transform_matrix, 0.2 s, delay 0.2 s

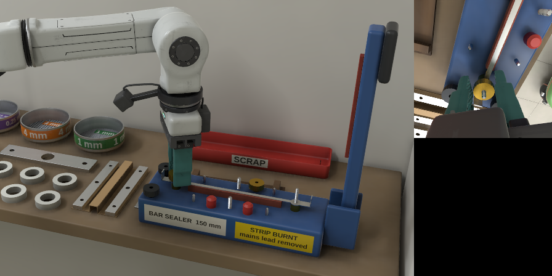R 774 -297 79, 0 0 -100, -95 -33 0, 30. Camera -92 -416 618, 88 8 -48, 10 -99 3
matrix: 0.327 -0.945 0.002 0.774 -0.945 -0.327 0.001 -0.297 0.000 -0.002 -1.000 0.079; gripper: 0.030

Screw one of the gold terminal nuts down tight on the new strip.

matrix: 0.576 -0.817 0.001 0.776 -0.817 -0.576 0.000 -0.296 0.001 -0.001 -1.000 0.080; gripper: 0.019
